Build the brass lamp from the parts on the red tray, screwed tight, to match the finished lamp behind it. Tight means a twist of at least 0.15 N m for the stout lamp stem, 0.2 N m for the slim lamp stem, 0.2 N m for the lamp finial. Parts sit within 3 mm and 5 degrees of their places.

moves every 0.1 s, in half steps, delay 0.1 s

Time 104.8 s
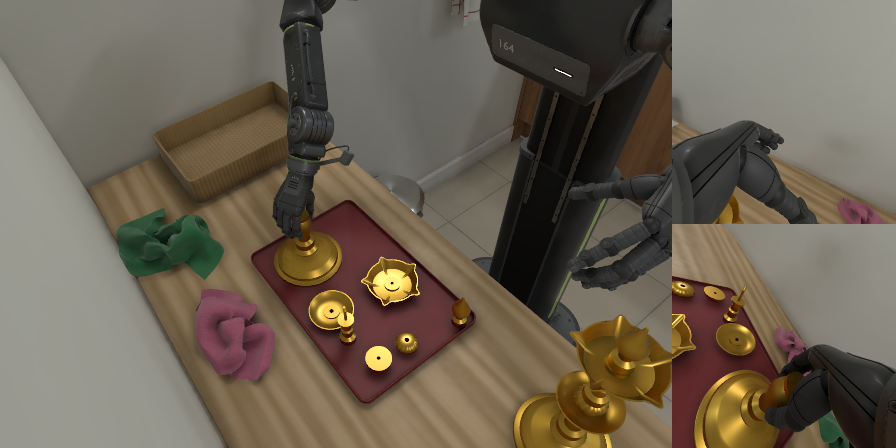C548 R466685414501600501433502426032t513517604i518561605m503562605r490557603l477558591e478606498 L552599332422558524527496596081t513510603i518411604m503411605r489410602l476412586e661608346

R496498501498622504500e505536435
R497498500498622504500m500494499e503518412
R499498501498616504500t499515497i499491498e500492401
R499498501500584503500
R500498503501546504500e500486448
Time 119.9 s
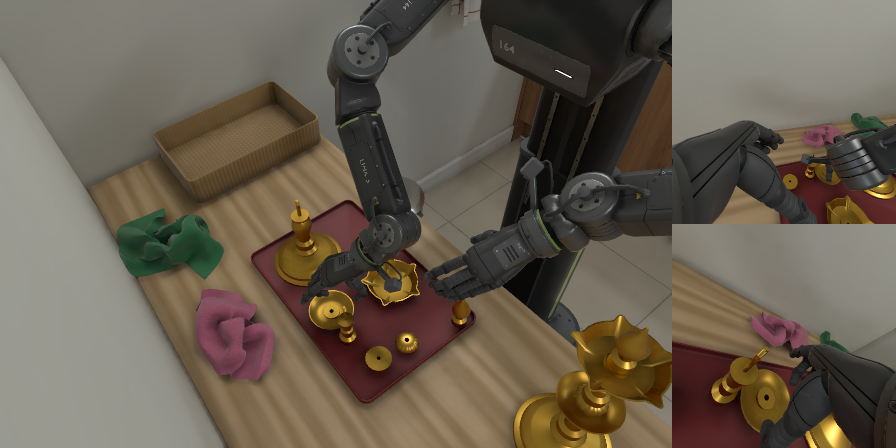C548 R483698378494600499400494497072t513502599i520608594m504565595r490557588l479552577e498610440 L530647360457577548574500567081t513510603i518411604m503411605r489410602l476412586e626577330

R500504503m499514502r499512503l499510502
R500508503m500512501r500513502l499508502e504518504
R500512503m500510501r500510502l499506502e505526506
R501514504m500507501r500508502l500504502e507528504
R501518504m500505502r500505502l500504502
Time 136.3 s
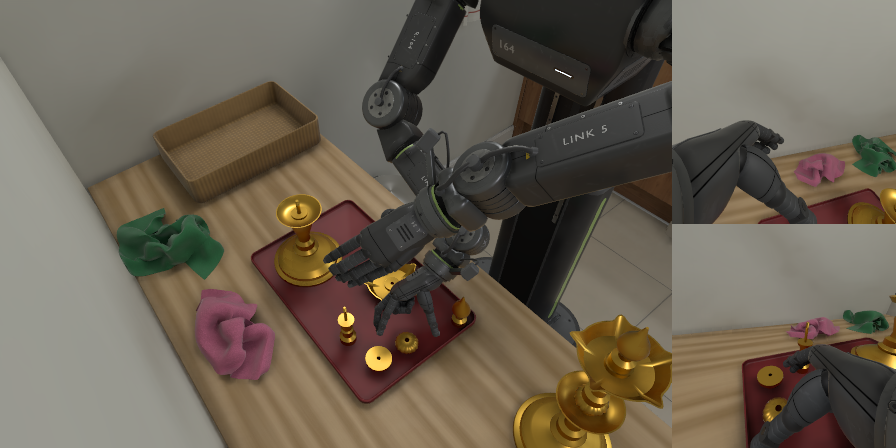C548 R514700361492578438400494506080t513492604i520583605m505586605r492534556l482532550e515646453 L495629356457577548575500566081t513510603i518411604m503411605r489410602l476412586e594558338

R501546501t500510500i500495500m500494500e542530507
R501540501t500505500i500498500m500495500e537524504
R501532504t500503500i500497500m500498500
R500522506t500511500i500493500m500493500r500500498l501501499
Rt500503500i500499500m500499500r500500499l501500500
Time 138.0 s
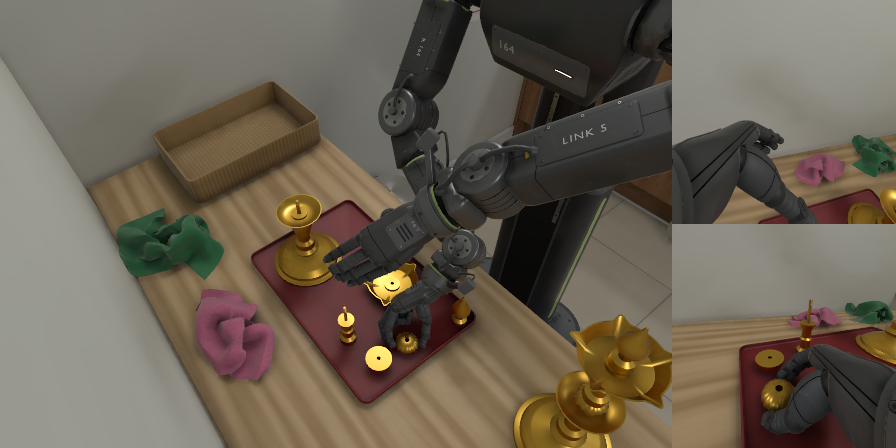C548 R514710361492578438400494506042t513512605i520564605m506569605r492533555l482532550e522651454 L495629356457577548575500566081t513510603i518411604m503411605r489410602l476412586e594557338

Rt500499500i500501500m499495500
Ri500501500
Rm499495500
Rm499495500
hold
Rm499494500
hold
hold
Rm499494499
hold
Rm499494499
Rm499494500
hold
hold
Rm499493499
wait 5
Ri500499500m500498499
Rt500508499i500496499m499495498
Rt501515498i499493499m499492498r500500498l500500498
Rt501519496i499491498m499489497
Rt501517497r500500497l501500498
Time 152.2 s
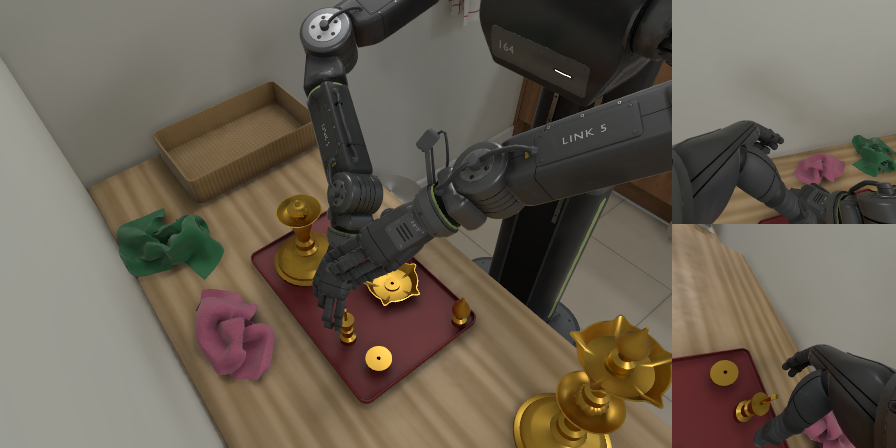C548 R487683365499600500460499408080t513493604i518586605m504586605r489554599l481541583e487611456 L495629356457577548575500566081t513510603i518411604m503411605r489410602l476412586e594557338

Ri500503499r501530505l495543505
Rt500499500r501514498l499522495
Rl501508497
hold
Rl500502499
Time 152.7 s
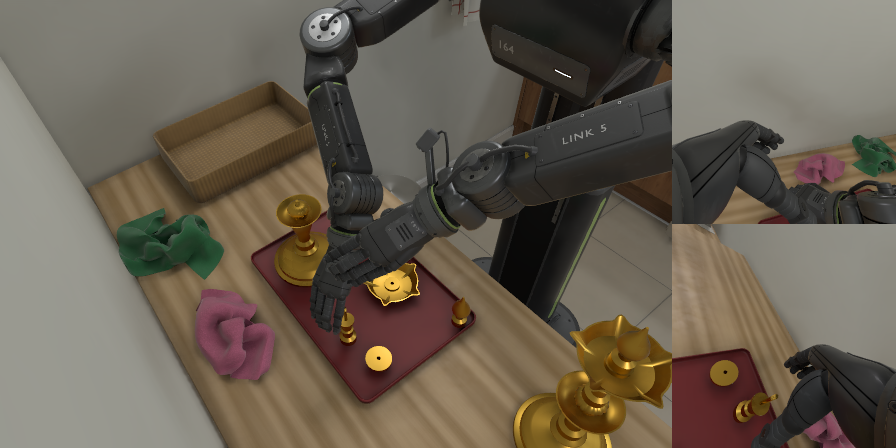C548 R487683365499600500460499408080t512490603i518589604m504589605r490590602l477586587e487611456 L495629356457577548575500566081t513510603i518411604m503411605r489410602l476412586e594557338

Rl500502499
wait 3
R501514501t500507501i500493501m500497500r500497500l500498501
R501532501t500513501i500487501m500491500r500491500l500494503
R503548503t500515501i500485501m500489500r500489500l500492504
R503556503t500512500i500488500m500489500r500489500
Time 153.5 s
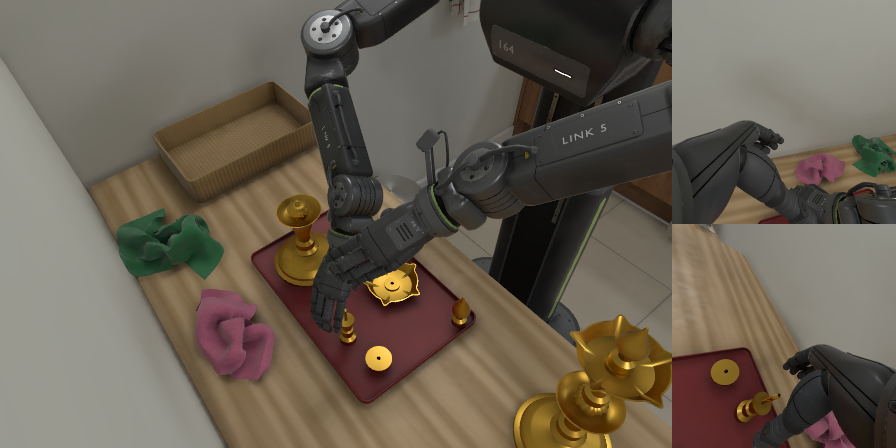C548 R487686365499600500460499408069t513499605i518579605m504583605r490584602l477584588e488613456 L495629356457577548575500566081t513510603i518411604m503411605r489410602l476412586e594557338

R501554504t500511500i500489500m500488500r500489500l500494503
R501550504t500506500i500495500m500488500r500489500l500492502
R503542503i500499500m500499500r500492500l500490501
R501534501t500508500i500497500m500501500l500492500
R500526503t500501500i500498500m500497500l500499500
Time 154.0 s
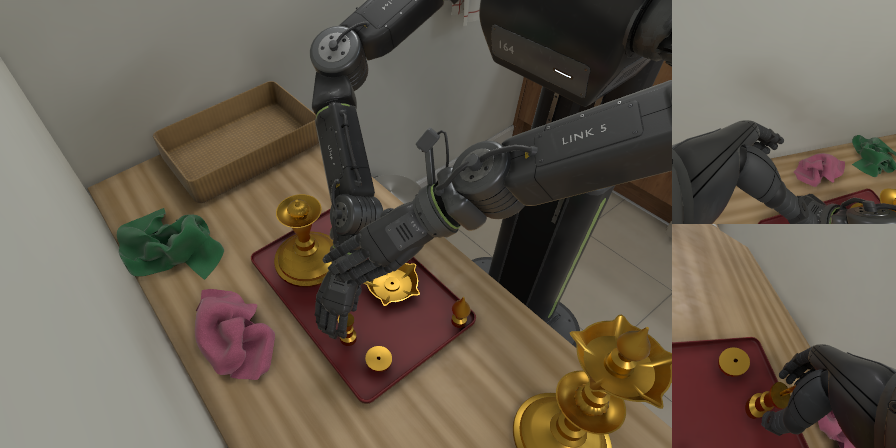C548 R487697365500600500460500408046t513511605i518568605m504571606r490568602l477570592e492620454 L495629356457577548575500566081t513510603i518411604m503411605r489410602l476412586e594557338

R500520503t500503500i500497500m500496500l500499500
Rt501509498i500494499m500493499
Rt500499500i500501500m500498500
Ri500502500
hold
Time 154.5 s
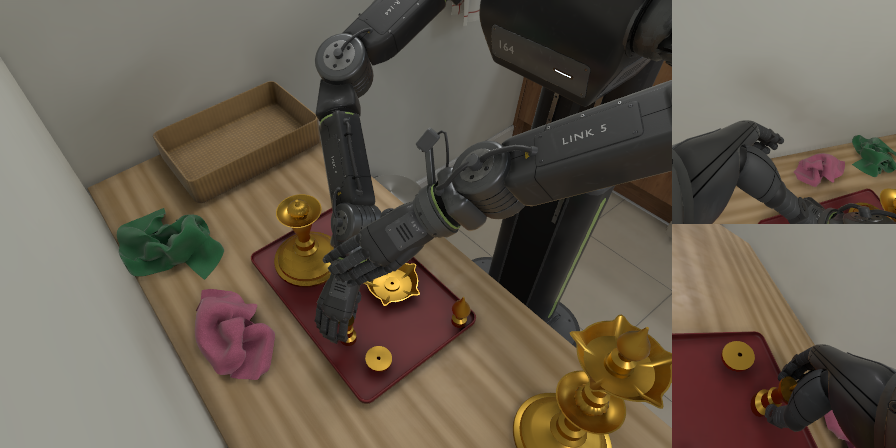C548 R487700365499600500460499408035t513517604i518564605m504565605r490567602l477568592e493621454 L495629356457577548575500566081t513510603i518411604m503411605r489410602l476412586e594557338

hold
hold
Rt500505500i500495500m500494500r500495500l500494500
hold
Rt500505500i500495500m500494500r500495500l500494500
Rt500505500i500495500m500494500r500494500l500494500
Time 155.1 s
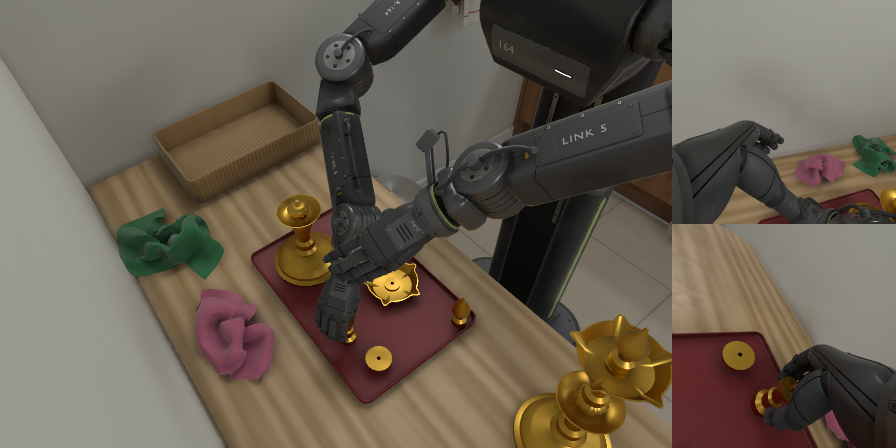C548 R487700365499600500460499408031t513517605i518562605m504561606r490563603l477563592e493621454 L495629356457577548575500566081t513510603i518411604m503411605r489410602l476412586e594557338

Rt500504500i500495500m500494500r500494500l500495500
Rt500504500i500495500m500494500r500494500l500495500
Rt500505500i500495500m500494500r500494500l500495500
Rt500505500i500495500m500494500r500494500l500495500
Rt500505500i500495500m500494500r500494500l501495500
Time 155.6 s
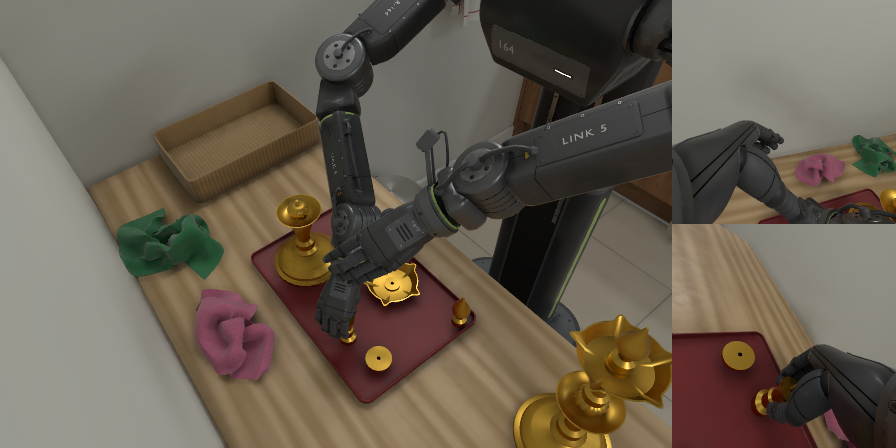C548 R487700365499600500460499408017t513523605i518554605m504552606r490554603l476555592e493621454 L495629356457577548575500566081t513510603i518411604m503411605r489410602l476412586e594557338

Rt500505500i500495500m500499499r500494500l501495500
Rt500500499i500495500r500494500l500495500
Rt500505498i500498499m500496498r500495499l500495500
Rt501513496i500495498m500494498
Rt501518495i499493497m500493498
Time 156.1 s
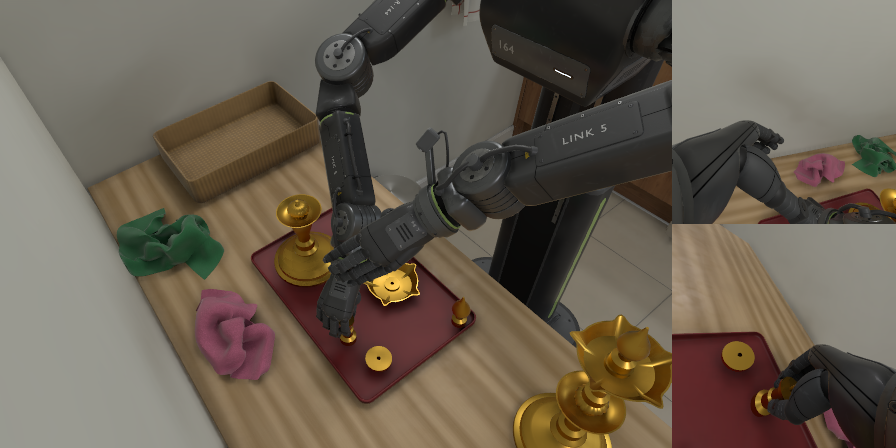C548 R487700365499600499460499408012t513525604i518550605m503551606r490545602l477547592e493621454 L495629356457577548575500566081t513510603i518411604m503411605r489410602l476412586e594557338

hold
R503496503i499492497m500492497
R503492503t502518494i500490497m501491497
R501482504t502515495i500491497e494484497
R500466503t502514496m501492497
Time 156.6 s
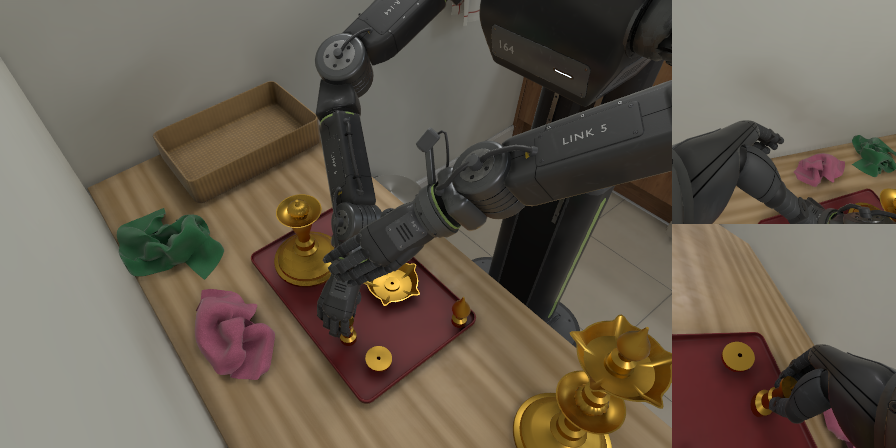C548 R487700365499600499460499408011t513528604i518551606m503551606r490545602l477546592e492621454 L495629356457577548575500566081t513510603i518411604m503411605r489410602l476412586e594557338

R500448503t501516494i499490496
R503448503t501518493i499489496m500492496
R503462503t501520492i499488495m500491496
hold
hold
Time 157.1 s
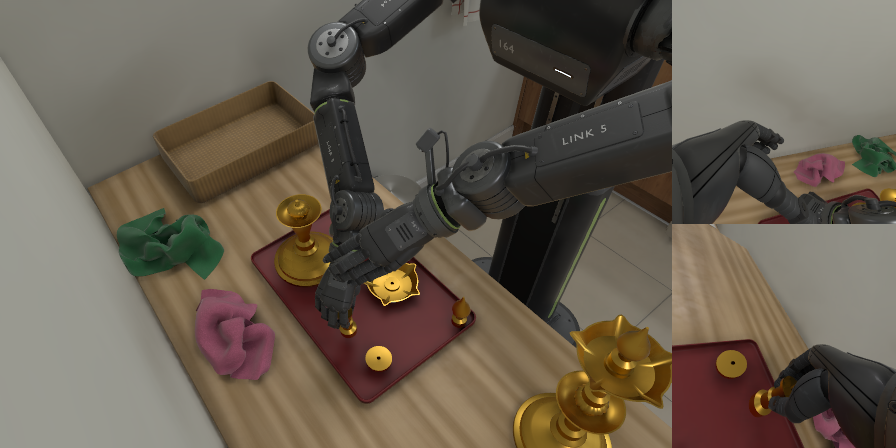C548 R487692365499600499460499408010t513528604i518551605m503551606r490544602l477546592e490616455 L495629356457577548575500566081t513510603i518411604m503411605r489410602l476412586e594557338

hold
hold
R498476510500490500500
R494456520499480501500
R486436538499468501500
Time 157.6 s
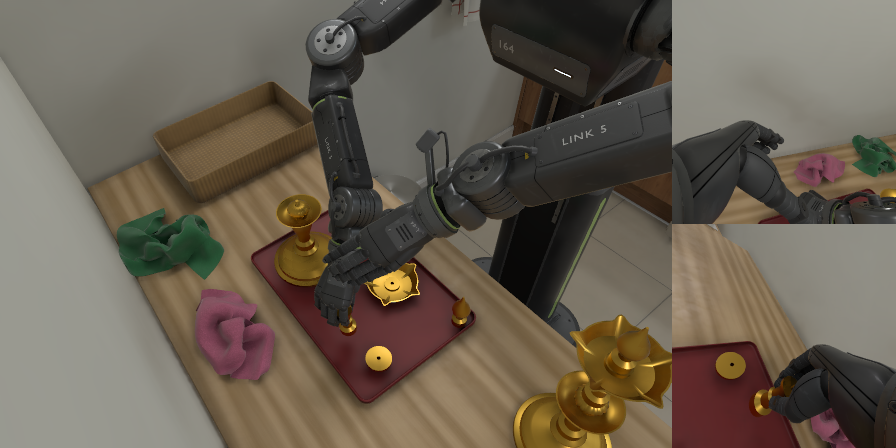C548 R487689366499600499464499407010t513528604i518551605m503550606r490544602l477546592e488614457 L495629356457577548575500566081t513510603i518411604m503411605r489410602l476412586e594557338

R479426553499460501500e456434552
R474422566499456501500e456424561
R471424571497454503500e460420565
R472428573497454503500t500518493
R475432573499454501500
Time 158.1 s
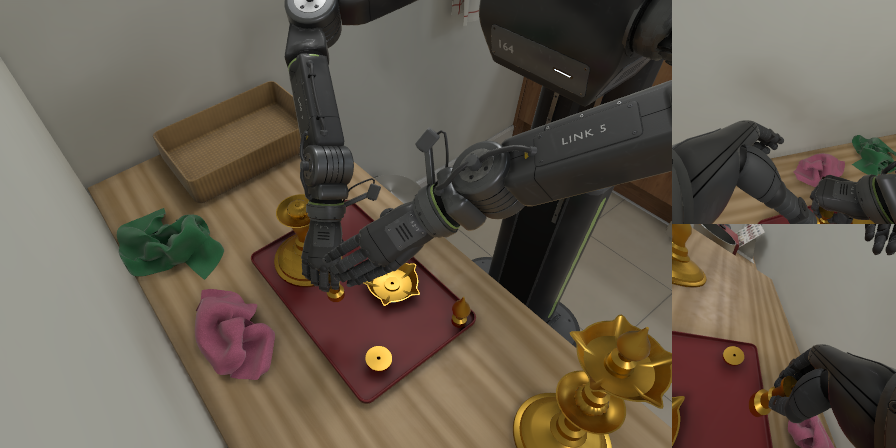C548 R481674378497600497494497400010t513528604i518551605m502550606r490544602l477546592e479599470 L495629356457577548575500566081t513510603i518411604m503411605r489410602l476412586e595557338

R477434571499454501500
R478436570499452501500
R477438571497452500500
R477440571497452500500
R474444574497452500500
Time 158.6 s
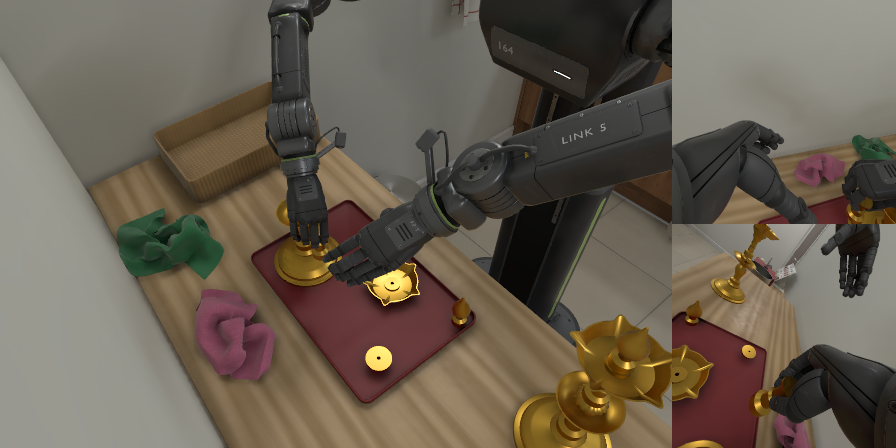C548 R476662392497600495527496404010t513528604i518551605m502550606r490544602l477546592e476594486 L495629356457577548575500566081t513510603i518411604m503411605r489410602l476412586e595557338

R472446576497452500500
R471450577497452500500
R469454578497452500500e503500541
R467464575497454500500e503496533
R470474570497456500500
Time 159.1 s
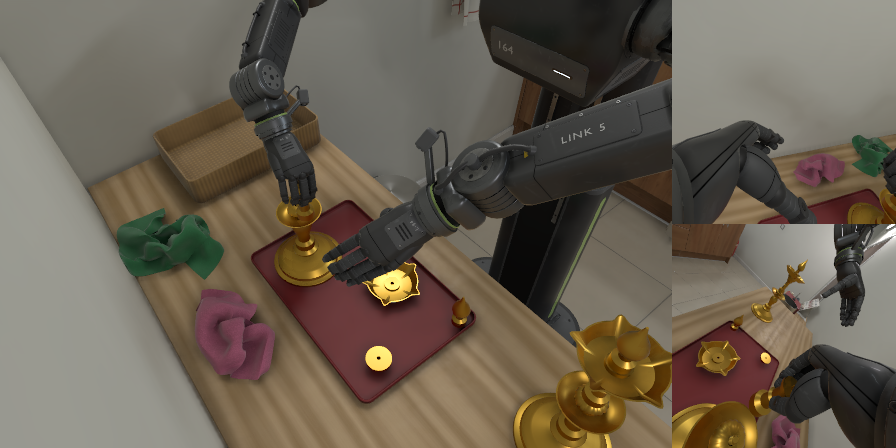C548 R469652408499600492558494419010t513528604i518551605m502550606r490544602l477546592e477595498 L495629357457577548575500566081t513510603i518411604m503411605r489410602l476412586e594557338

R474490554499464499500
R485500536499470499500
R491504520t499518493m501490495
hold
hold
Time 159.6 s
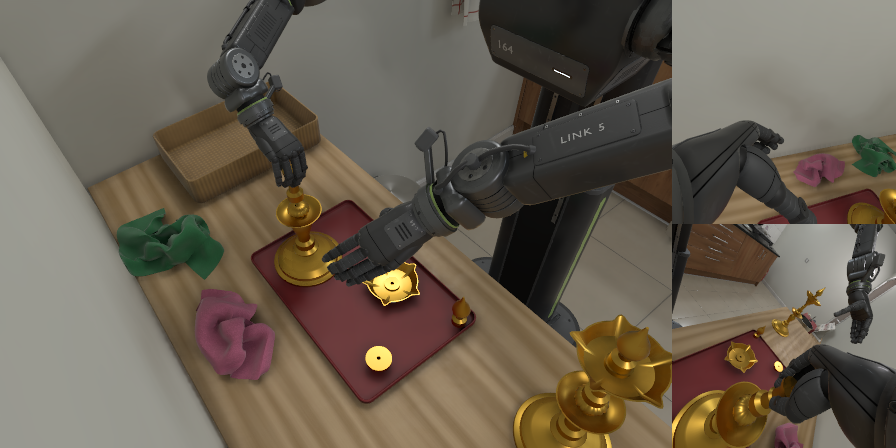C548 R465652415501600491572493431010t512528604i518550605m502550606r490544602l477546592e477597499 L495629357458577548575500566081t513510603i518411604m503411605r489410602l476412586e594557338

hold
hold
R506502503
R507506502
R507510502
R504514502
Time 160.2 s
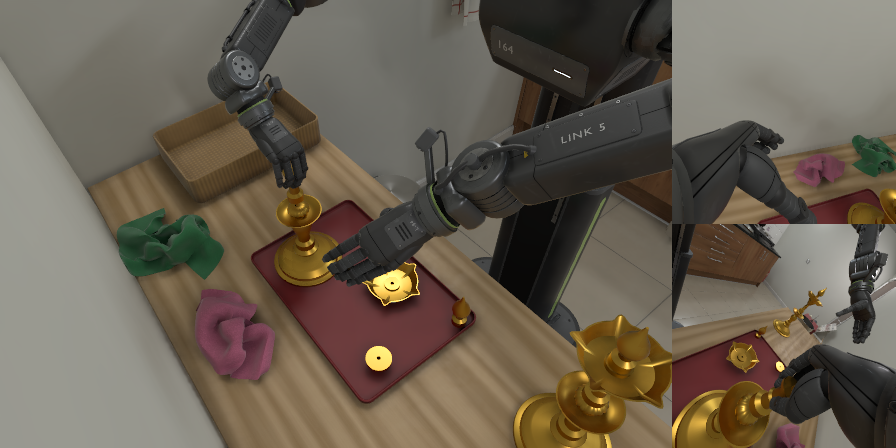C548 R466653415501600491572493431009t512528604i518550605m502550606r490544602l477546592e477597499 L495629357457577548575500566081t513510603i518411604m503411605r489410602l476412586e594557338

R504516502
R504516502
hold
hold
hold
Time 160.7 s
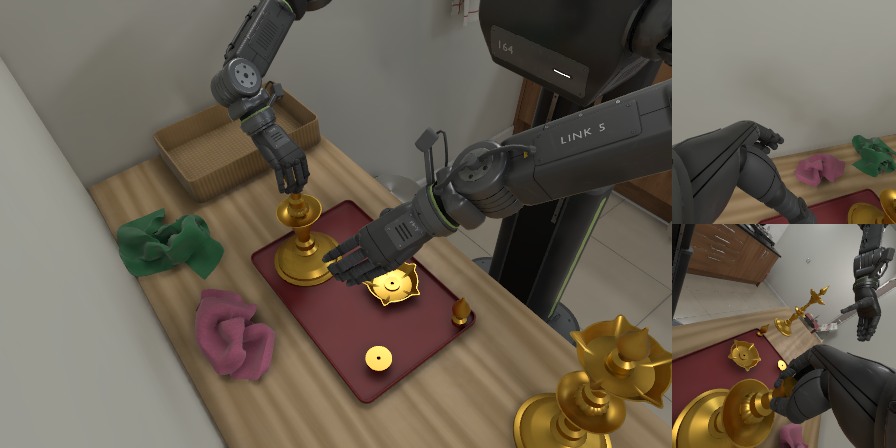C548 R466656415501600491572493431009t512528604i518550605m502550606r490544602l477546592e477599499 L495629356457577548575500566081t513510603i518411604m503411605r489410602l476412586e594557338

R504500502499542501500t500517494m502491496
R504500502500582500500t500515495i499490496e507478554
R504500502500606500500t500514496i499492497m502492497
R503500500499610501500t501513496m501492497
R504500499497606500500t502512496
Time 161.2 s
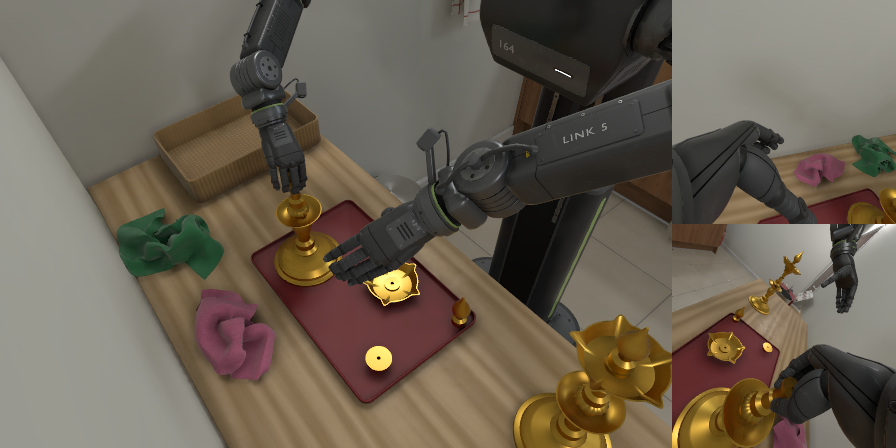C548 R466656415495600493529495404011t510527604i518550605m504552606r490544602l477546592e478594508 L496629357457577548575500566081t513510603i518411604m503411605r489410602l476412586e594557338

R504500499496600498500i499493498m500492497e505480520 Le496500501
R504500499496598498500t503511497
R504500499497606500500
R501500499496618501500i500494498
R500500497496626501500
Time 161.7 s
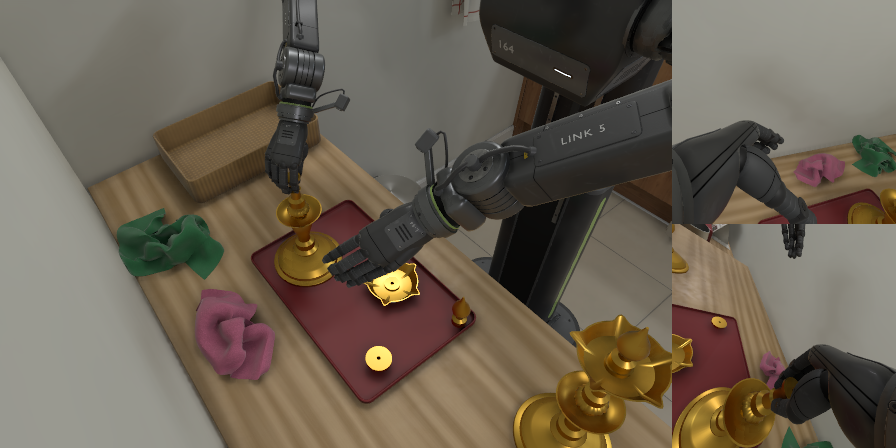C548 R467656414492600498456495410011t510528604i517550605m503552606r490544602l477546592e479594510 L495629356458577548575500566081t513510603i518411604m503411605r489410602l476412586e594557338

R497500497496632501500t504510497e486528415
R499500496497630503500e481482383
R503502494499624501500t504510497m500490496e486402343 Le494500503
R499498499501598504500m500492497e497378357
R496498504503560506500e506408401
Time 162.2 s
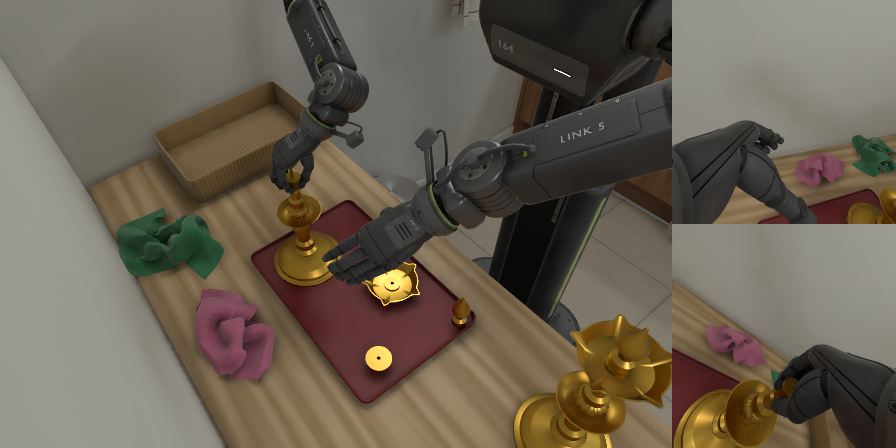C548 R466656413493600502403494476009t512529604i518548604m503553606r490544602l477546592e476586487 L495629357458577548575500566081t513510603i518411604m503411605r489410602l476412586e594557338

Rt502508498
R498496507501510501500t501508498m501489496
R501498507500504500500
R500498506
hold
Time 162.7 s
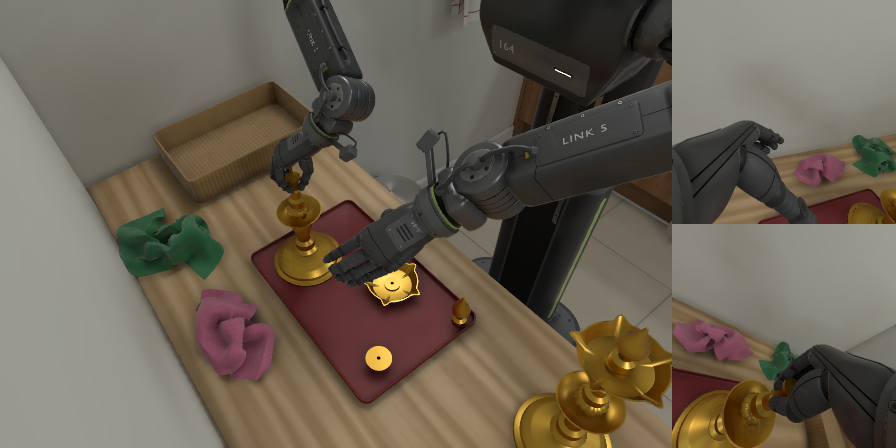C548 R466656413492600504401492489009t514528604i518548604m504551606r490544602l477546592e477580481 L495629356457577548575500566081t513510603i518411604m503411605r489410602l476412586e594557338

R501500504t500507498i499497499m500493497
Rt500502500i500499500m500498500e502494493
Rt500499500i500501500m500501500r500501500l500501500
Rt500499500i500501500m500502500r500502500l500502500e503484492
R501500504t500498500i500502500r500503500l500503500e505480487
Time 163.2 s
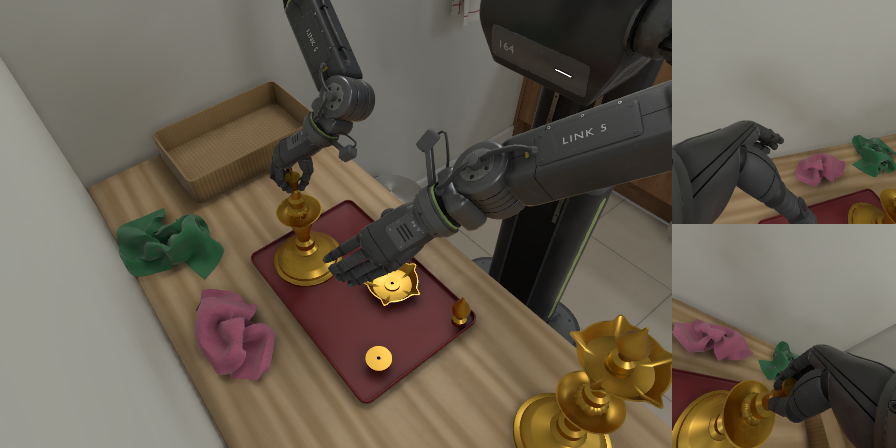C548 R466656413492600504401492489012t514526605i518549605m503553607r490545602l477547592e477579480 L495629356457577548575500566081t513510603i518411604m503411605r489410602l476412586e594557338

R503498503500498500500t500498500i500502500m500502500r500503500l500503500e505480487
R503498503500490500500t499494500i500507500m500506500r500508500l499508500e503480497
R503496503500454497500t499489500i500515500m500511499r500515500l500513501e499482537
R504494504500416497500t499489500i500515500m500511499l500516500e493510589
R504490507499388496500i500509500m500507499r500510500l501511500e495530629
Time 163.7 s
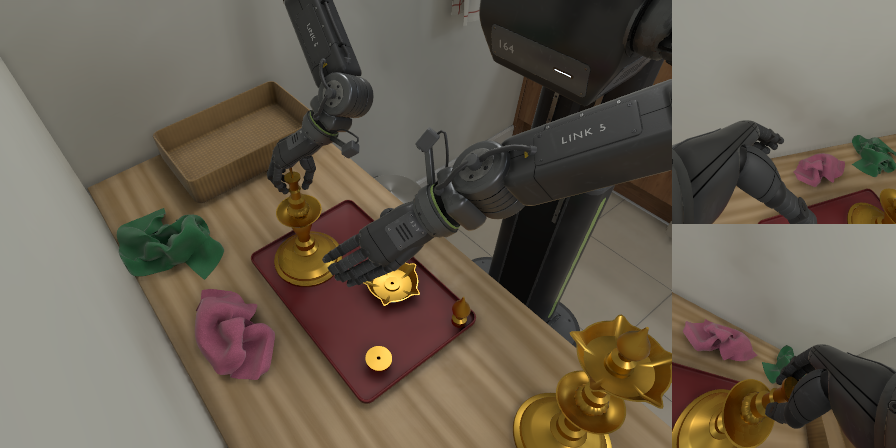C548 R466656413493600503405494468034t513516605i518563605m503563606r490560602l477561592e477576485 L495629356457577548575500566081t513510603i518411604m503411605r489410602l476412586e594557338

R503488509499376496500r500507500l500507499e502540633
R501488510499372496500e509526612
R500490508499374496500e511506572
R498488504497386497500e509480536
R497486500496402498500e504484510
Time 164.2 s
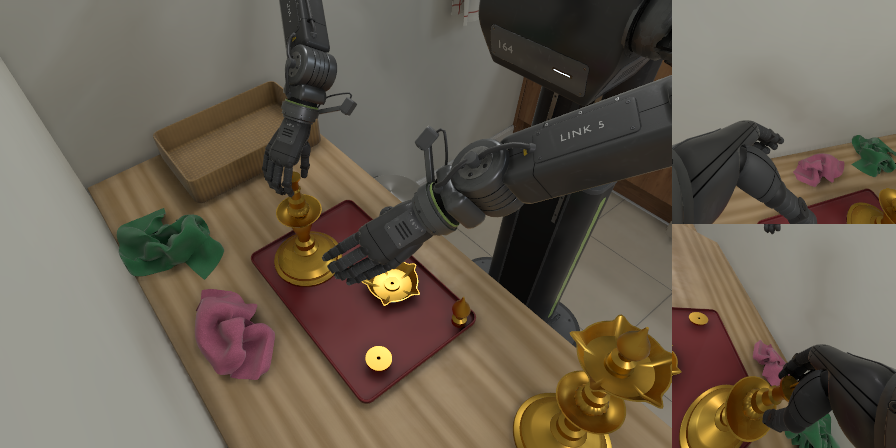C548 R467655415497600500465499406040t513513605i518566605m503566605r490566602l477568591e478579505 L495629357458577548575500566081t513510603i518411604m503411605r489410602l476412586e594557338

R494486497497414500500e500516508
R496488498500410500500e494556500
R499488501500398497500
R501488501502384496500
R503486500502376496500
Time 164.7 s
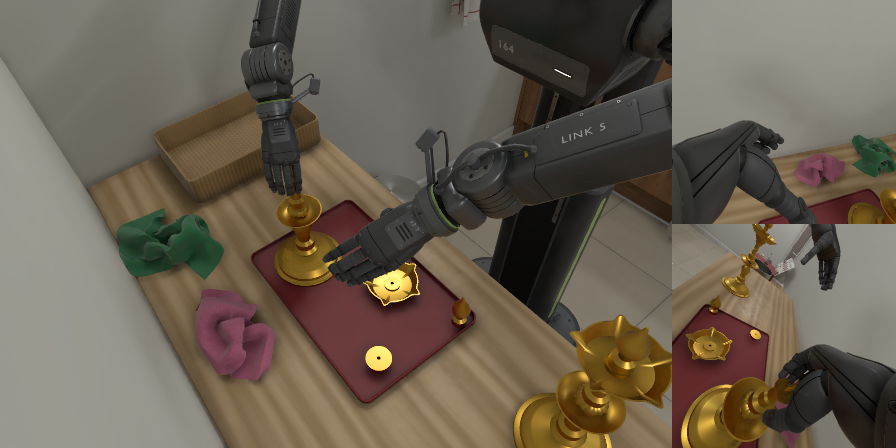C548 R466653415498600500533501406040t513513605i518566605m503566605r490566602l477568591e477587504 L495629357457577548575500566081t513510603i518411604m503411605r489410602l476412586e594557338

R504490499502370496500e489528403
R504492499500370497500e493514388
R504494499500400497500
R504496499500440500500
hold
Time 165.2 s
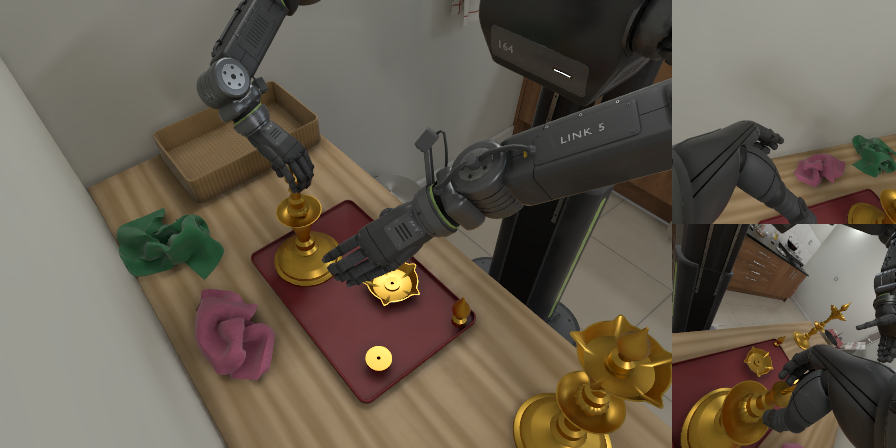C548 R466652415500600499590499457040t513513605i518566605m503566605r490566602l477568591e476591487 L495629356457577548575500566081t513510603i518411604m503411605r489410602l476412586e594557338

R501498504
hold
hold
Rt500506500i500496501m500496500r500496500l500495500
R503498500500502500500t500507500m500495500r500495500l500494500
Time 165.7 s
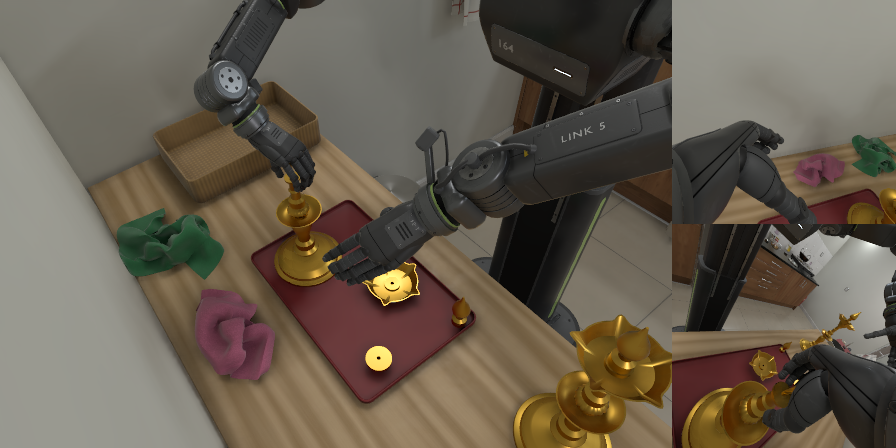C548 R466652415499600499592500460038t513514605i518565605m503565605r490566602l477567591e476591486 L495629357457577548575500566081t513510603i518411604m503411605r489410602l476412586e594557338

R503498500i500495500m500495500l500494500
R503498500500502500500t500505500i500494500m500495500r500496500l500494500
R503498503500504500500t500505500i500494500m500495500r500496500l500494500
R503498503500512500500t500500499i500494500m500495500r500496500l500495500
R504500502500546500500t500499500i500493500m500497500r500496500l500495500
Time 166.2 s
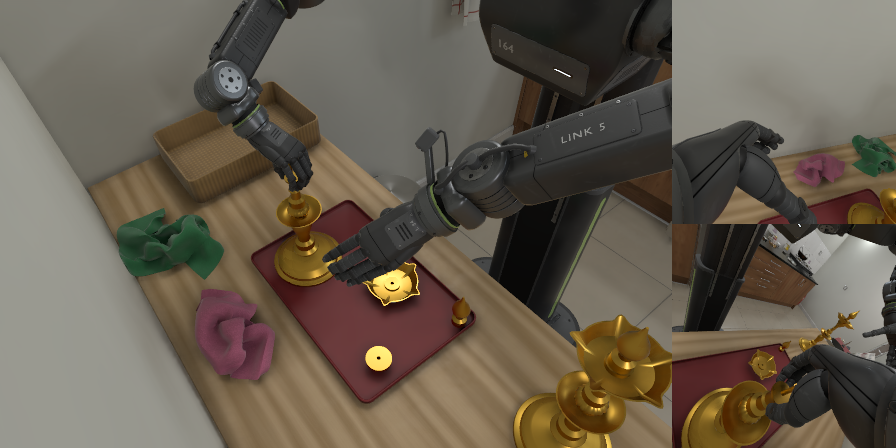C548 R466652415500600499590500457025t513520605i518557606m503558606r490558602l476557592e476591487 L495629357457577548575500566081t513510603i518411604m503411605r489410602l476412586e594557338

R503500500500582500500t500505499i499497499m500499499r500493500e501488568
R501498501500610500500t501511498i499497499m500499499
R501498501499622499500t501515497i499494498m500498499
R503496500497626500500t502512497i500493498m500497499e511454567
R504496499497624500500i500491498m500495499r500499500l500499500
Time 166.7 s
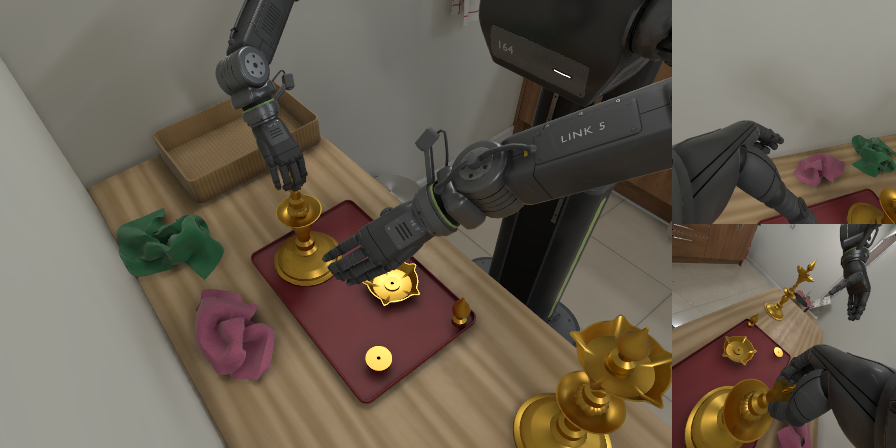C548 R466653415499600502540502408019t512524604i518556606m503557605r490552602l476554591e477586502 L495629357458577548575500566081t513510603i518411604m503411605r489410602l476412586e594557338

R506494497494616500500e511430523
R507494499494606500500t501509498i499491497e507464516
R507494499496602498500e502510517
R503494497496610498500
R500494497496622501500
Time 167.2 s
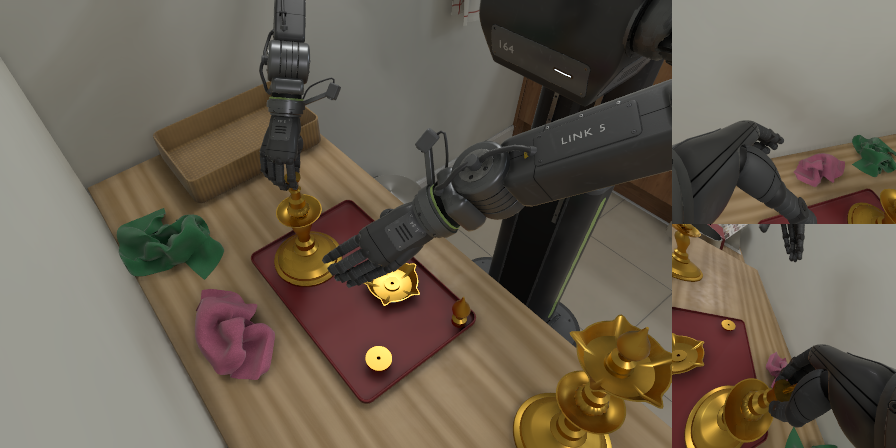C548 R466653415501600502462502407018t511524604i518555605m503556605r490551602l476553591e478581506 L495630356458577548575500566081t513510603i518411604m503411605r489410602l476412586e594557338

R500492497496628504500
R500492497496630504500e488510423
R500494497497630503500e490482399
R499492499498614504500e498458390
R500492500501576504500e501464419
